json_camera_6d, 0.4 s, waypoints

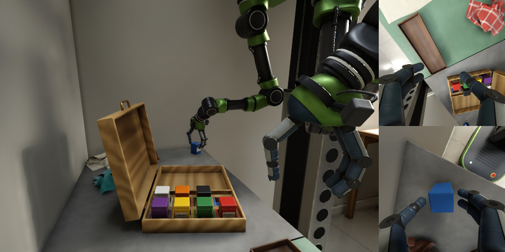R 37 99 1116, -6 96 28, 73 23 -64, 61, tips 0 -40 145, 12 39 147, -12 39 147. L 177 79 306, -9 97 24, -96 -14 23, 69, tips 0 43 145, 12 -42 146, -12 -43 146. Base. Camera 399, 0 -98 -22
{"right": {"position": [0.037, 0.099, 1.116], "rotation": [0.683, -0.161, 0.713, 0.728, 0.233, -0.645], "gripper": 0.061, "thumb": [0.000, -0.040, 0.145], "index": [0.012, 0.039, 0.147], "middle": [-0.012, 0.039, 0.147]}, "left": {"position": [0.177, 0.079, 0.306], "rotation": [-0.257, 0.214, -0.943, -0.963, -0.144, 0.229], "gripper": 0.069, "thumb": [0.000, 0.043, 0.145], "index": [0.012, -0.042, 0.146], "middle": [-0.012, -0.043, 0.146]}, "base": [0.000, 0.000, 0.000]}

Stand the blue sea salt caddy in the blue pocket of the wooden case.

{"right": {"position": [0.037, 0.099, 1.116], "rotation": [0.683, -0.161, 0.713, 0.728, 0.233, -0.645], "gripper": 0.048, "thumb": [0.000, -0.032, 0.145], "index": [0.012, 0.031, 0.147], "middle": [-0.012, 0.031, 0.147]}, "left": {"position": [0.177, 0.079, 0.305], "rotation": [-0.257, 0.214, -0.943, -0.963, -0.143, 0.230], "gripper": 0.069, "thumb": [0.000, 0.044, 0.145], "index": [0.012, -0.042, 0.146], "middle": [-0.012, -0.043, 0.146]}, "base": [0.000, 0.000, 0.000]}
